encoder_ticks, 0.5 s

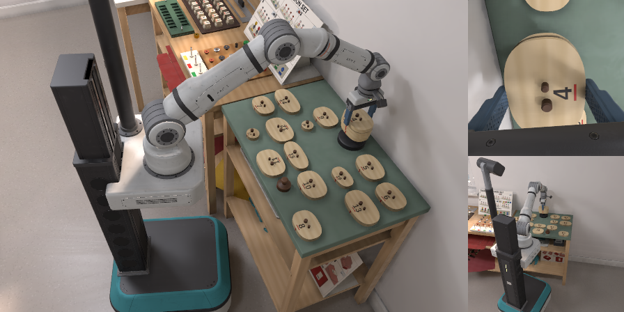R joints -12 52 68 0 60 85, 722 144 116, 0 0 -100, -96 -29 0, 85. Torso joints 486. Base. Camera 183 -897 1156, 6 65 -76, 100 -8 1
1908,2641,2823,2047,2729,3019,85,486,0,0,2048

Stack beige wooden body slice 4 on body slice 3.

1908,2641,2827,2046,2725,3020,100,486,0,0,2048
